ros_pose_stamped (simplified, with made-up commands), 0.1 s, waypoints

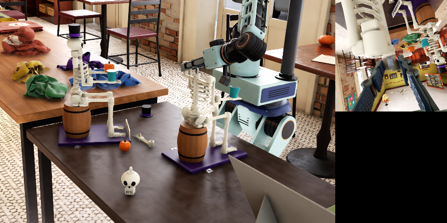R 415 135 332, 2 -91 -42, 100 3 -1, 34. Base. Camera 1372 1299 741, -56 -75 -36, -81 58 4
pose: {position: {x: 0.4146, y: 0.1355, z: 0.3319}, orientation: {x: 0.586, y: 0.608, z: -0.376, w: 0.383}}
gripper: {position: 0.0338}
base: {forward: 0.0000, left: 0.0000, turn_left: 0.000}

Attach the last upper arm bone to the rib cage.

pose: {position: {x: 0.4147, y: 0.1355, z: 0.3306}, orientation: {x: 0.586, y: 0.608, z: -0.376, w: 0.383}}
gripper: {position: 0.0316}
base: {forward: -0.0004, left: -0.0002, turn_left: 0.000}
